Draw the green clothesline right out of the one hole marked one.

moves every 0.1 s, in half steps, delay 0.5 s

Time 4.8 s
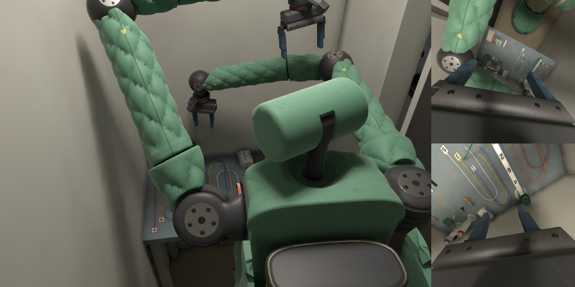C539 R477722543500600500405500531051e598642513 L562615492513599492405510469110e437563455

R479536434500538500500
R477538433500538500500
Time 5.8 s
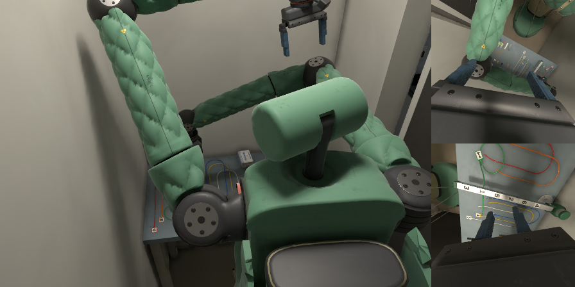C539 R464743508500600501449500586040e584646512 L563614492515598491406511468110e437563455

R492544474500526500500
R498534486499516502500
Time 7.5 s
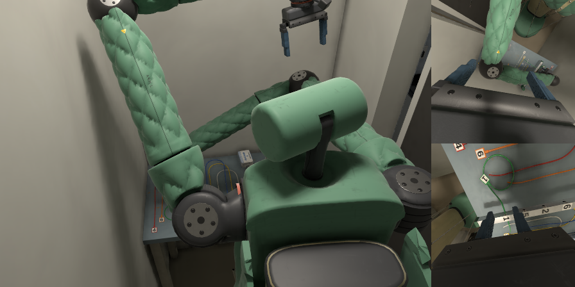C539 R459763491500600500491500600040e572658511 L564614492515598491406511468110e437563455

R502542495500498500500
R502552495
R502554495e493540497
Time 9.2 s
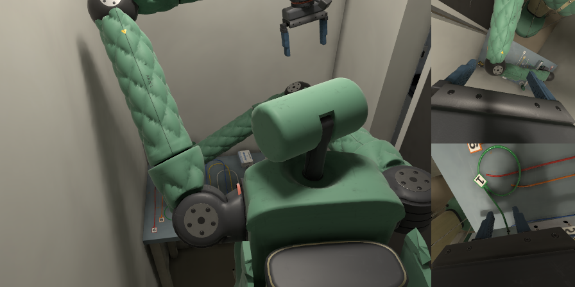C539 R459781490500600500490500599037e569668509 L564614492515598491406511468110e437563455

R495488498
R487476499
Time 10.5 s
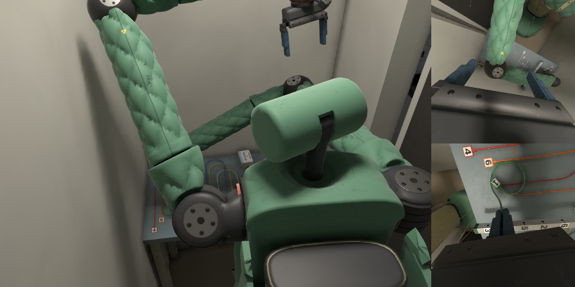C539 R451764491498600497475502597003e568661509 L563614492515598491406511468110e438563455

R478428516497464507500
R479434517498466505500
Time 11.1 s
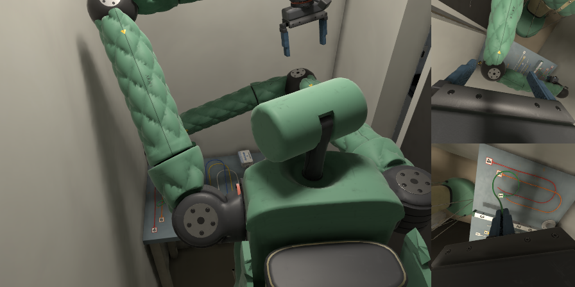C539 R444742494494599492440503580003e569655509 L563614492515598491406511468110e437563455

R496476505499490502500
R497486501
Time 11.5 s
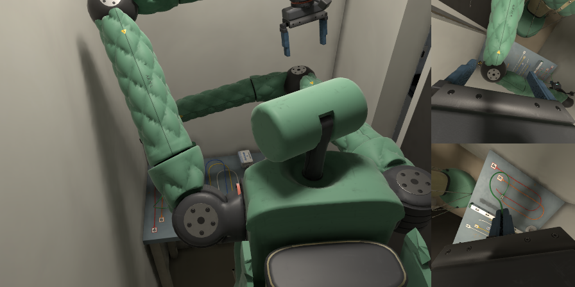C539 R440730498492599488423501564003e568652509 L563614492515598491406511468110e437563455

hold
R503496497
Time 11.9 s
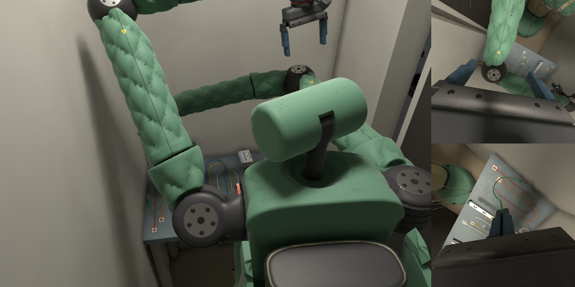C539 R438725499491599487418500558003e567651509 L564614492515598491406511468110e438563455

hold
R503496497
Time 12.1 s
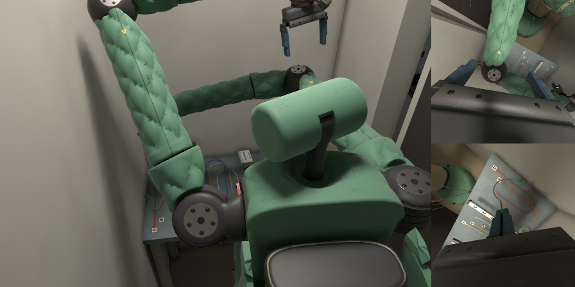C539 R438725499491599487418500558003e567651509 L564614492515598491406511468110e438563455

hold
hold
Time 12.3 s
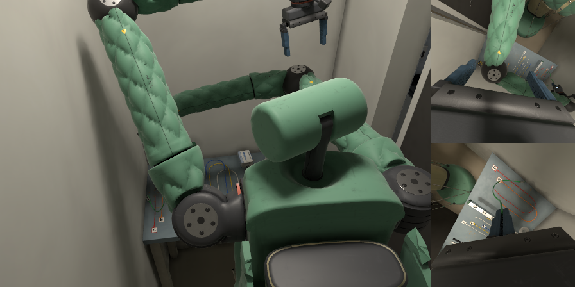C539 R438725499491599487418500558003e567651509 L563614492515598491406511468110e438563455

hold
hold
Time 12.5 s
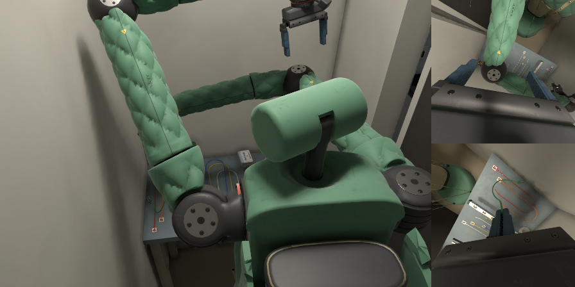C539 R438725499491599487419500558003e567651509 L564614492515598491406511468110e438563455

hold
hold
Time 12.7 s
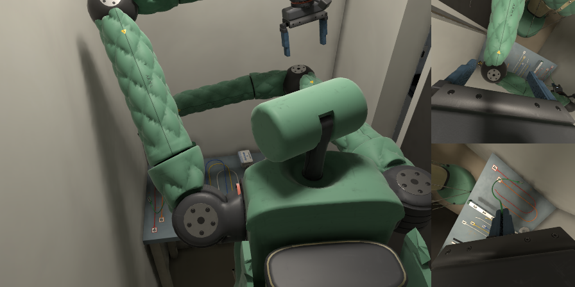C539 R438725499491599487419500558003e567651509 L564614492515598491406511468110e438563455

hold
R503512499501494503500
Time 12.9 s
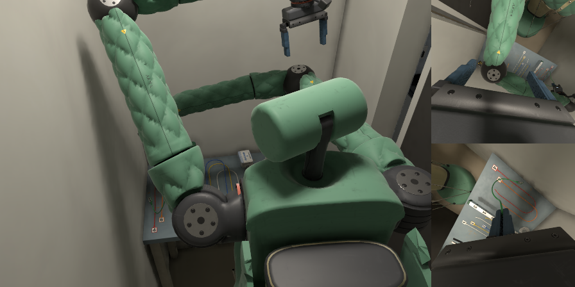C539 R438725499491599487419500558003e568651509 L563614492515598491406511468110e437563455

R501532503504488502500e492522499
R499556506506482501500
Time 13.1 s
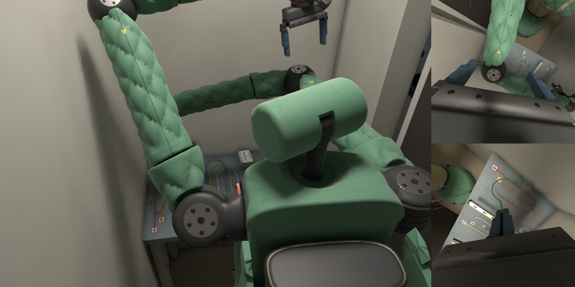C539 R438725499491599487419500558003e568651509 L563614492515598491406511468110e437563455

R499574508508476501500
R499588508511472500500
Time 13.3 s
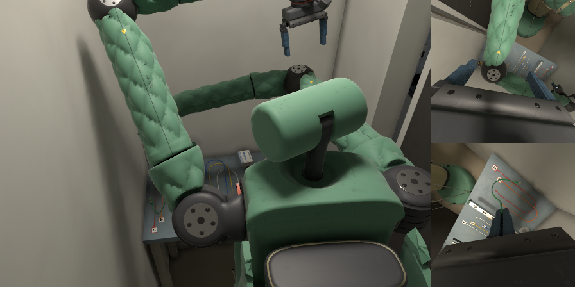C539 R438725499491599487419500558003e568651509 L563614492515598491406511468110e437563455

R500590511516470498500
R500594509516474498500
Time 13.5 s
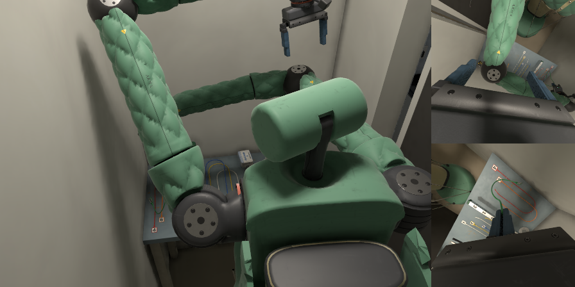C539 R438726499491599487418500557003e568652509 L563614492515598491406511468110e437563455

R501594507513480499500
R502592505507490499500
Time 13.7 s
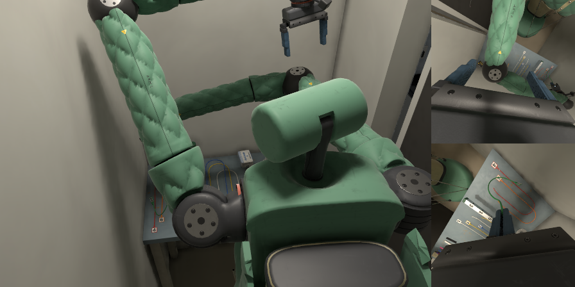C539 R438732500491599489414498551003e566654509 L564614492515598491406511468110e437563455

R503594503
R502588501
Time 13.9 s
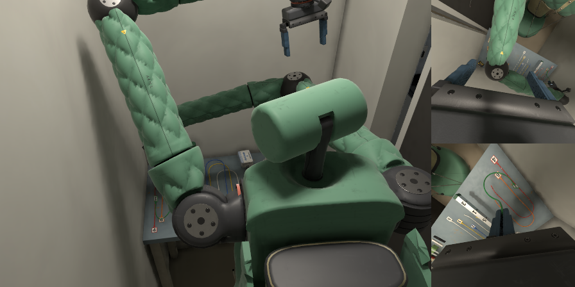C539 R437741502492599491409497542003e565659508 L563614492515598491406511468110e437563455

R501580498
R502570496
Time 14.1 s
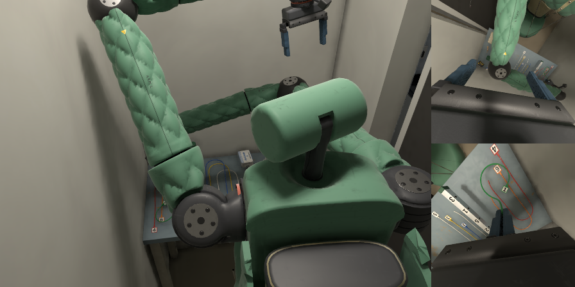C539 R437752503494600496405495532003e562663507 L563614492515598491406511468110e438563455

R502560496
R503548497
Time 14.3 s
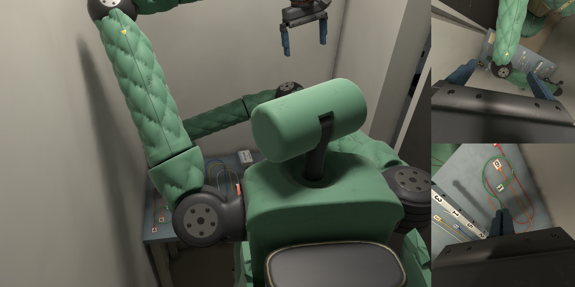C539 R437762504495600499404495528003e560668507 L563614492515598491406511468110e438563455

R503538499
R503528499
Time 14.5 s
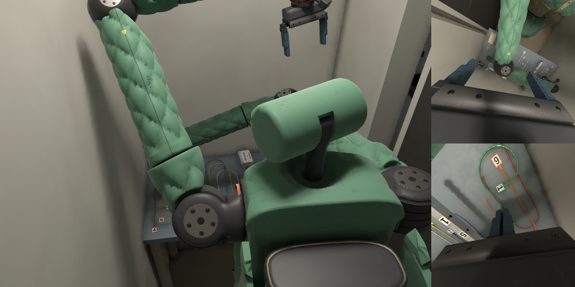C539 R437772504495600499404495528003e559674506 L564614492515598491406511468110e438563455

R503520499
hold
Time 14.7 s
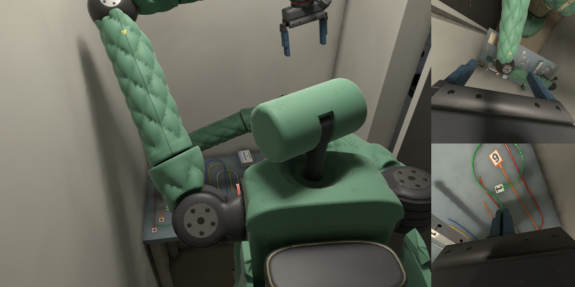C539 R437781504495600499404495528003e558679505 L563614492515598491406511468110e438563455

R502500496
R502496496
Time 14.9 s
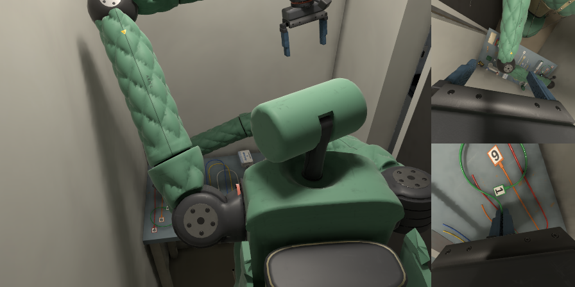C539 R437786504495600499404495528003e557683504 L563614492515598491406511468110e438563455

hold
hold
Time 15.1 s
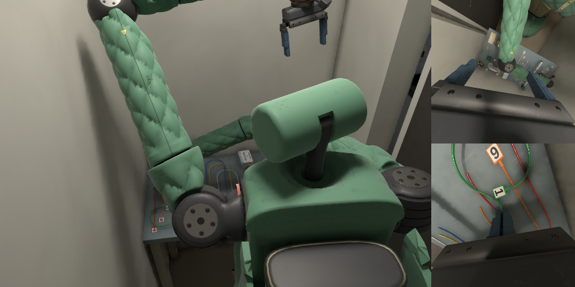C539 R437790504495600499404495528003e556685503 L563614492515598491406511468110e438563455

hold
hold
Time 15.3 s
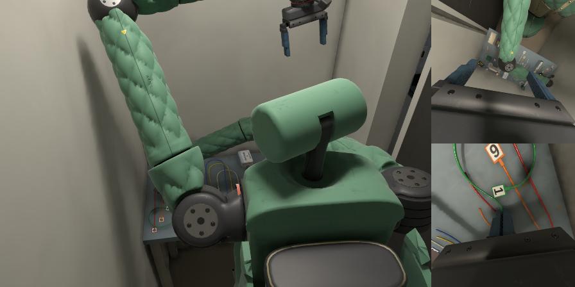C539 R437792504495600499404495528003e556686503 L564614492515598491406511468110e438563455

R500496500
hold
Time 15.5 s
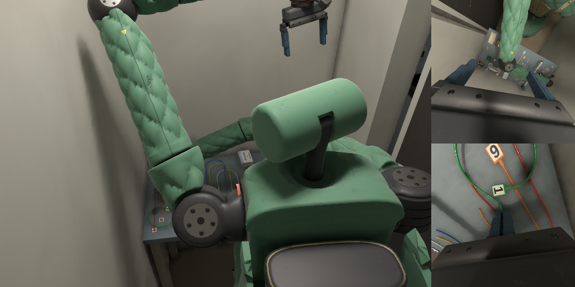C539 R437792504495600499404495528003e556686503 L564614492515598491406511468110e438563455

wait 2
R502498496500500500536
hold
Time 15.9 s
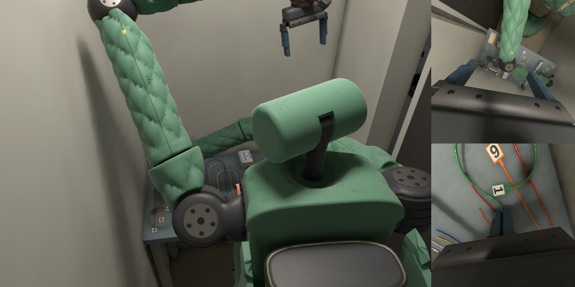C539 R437792504495600499404495528003e556686503 L563614492515598491406511468110e438563455

R503496499
hold
hold
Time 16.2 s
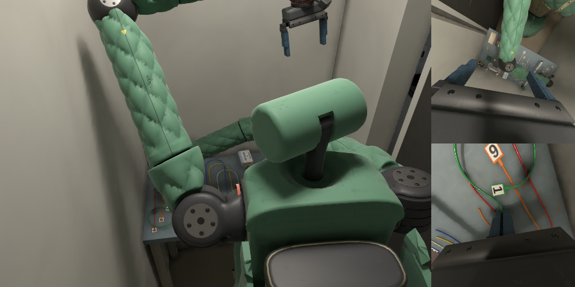C539 R437791504495600499404495528003e556686503 L563614492515598491406511468110e438563455

hold
R502488496
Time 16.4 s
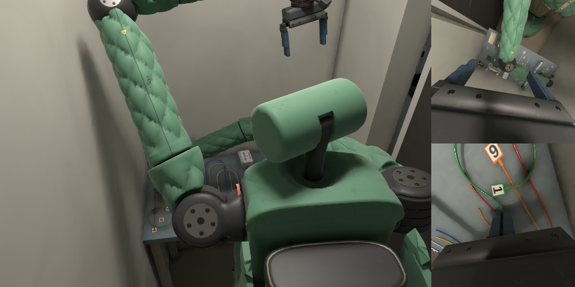C539 R437792504495600499404495528003e556686503 L563614492515598491406511468110e438563455

R503472497
R504448500502500501517
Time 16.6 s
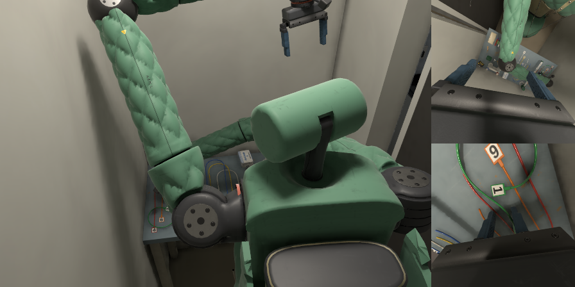C539 R437792504495600499404495528039e556686503 L563614492515598491406511468110e438563455

R506426501
R507408499500500500533e509450510
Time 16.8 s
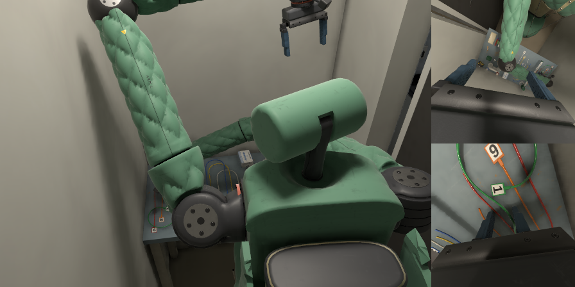C539 R437792504495600499404495528039e556686503 L563614492515598491406511468110e438563455

R507400499
R505402498500498500516
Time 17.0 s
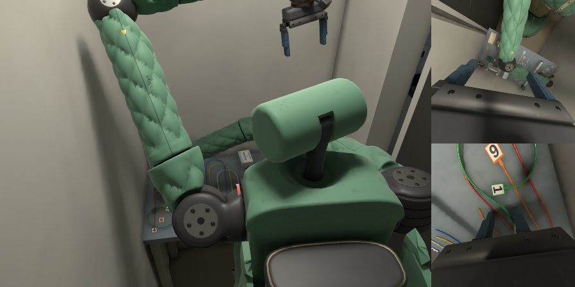C539 R437791504495600499404495528039e556686503 L563614492515598491406511468110e438563455

R505418498
R505436498
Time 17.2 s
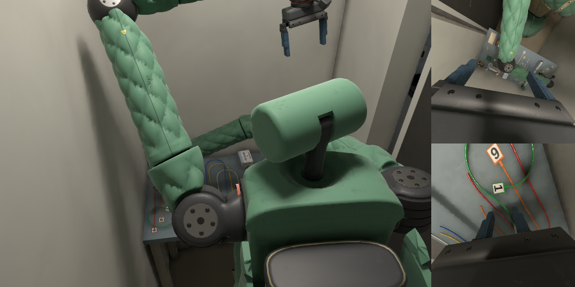C539 R437786504494600500404495528039e557683504 L563614492515598491406511468110e438563455

R505454498
R503472499
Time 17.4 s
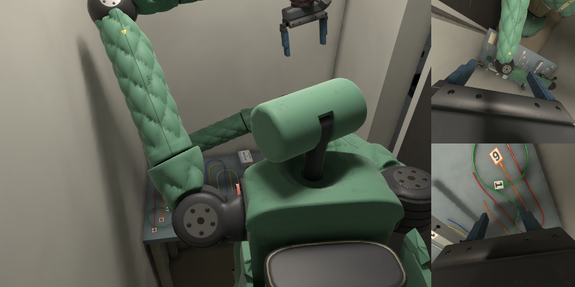C539 R438777504494600500404495528072e559676505 L564614492515598491406511468110e438563455

R503486499
hold
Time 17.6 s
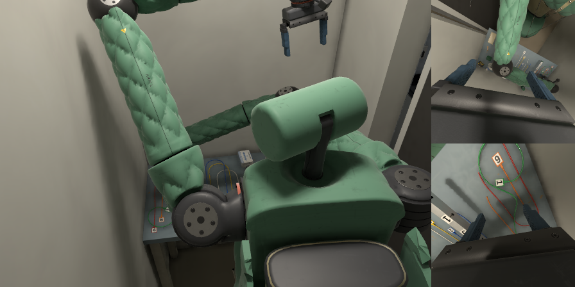C539 R438767504494600500404495527089e561670507 L564614492515598491406511468110e438563455

hold
hold
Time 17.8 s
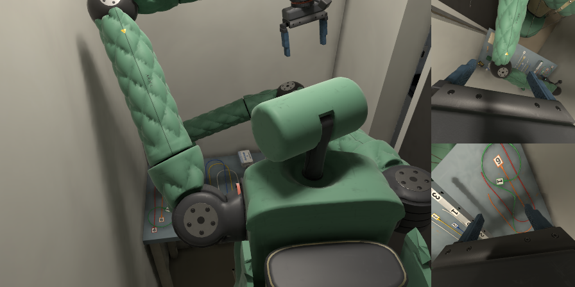C539 R439760504494600500404495527088e562666507 L563614492515598491406511468110e437563455

hold
hold
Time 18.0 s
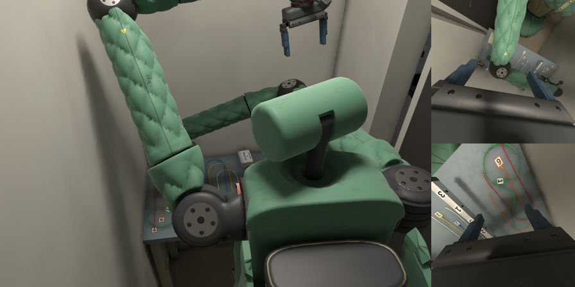C539 R439757504494600500404495527088e562664508 L563614492515598491406511468110e437563455

hold
hold
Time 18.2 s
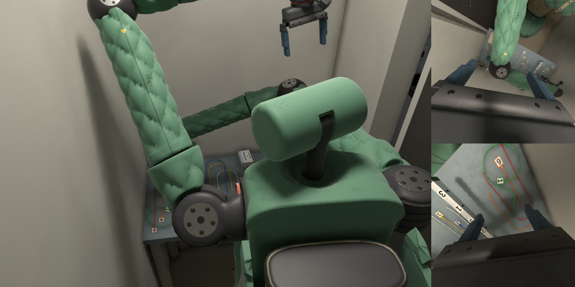C539 R439757504494600500404495527088e563664508 L563614492515598491406511468110e437563455

hold
hold
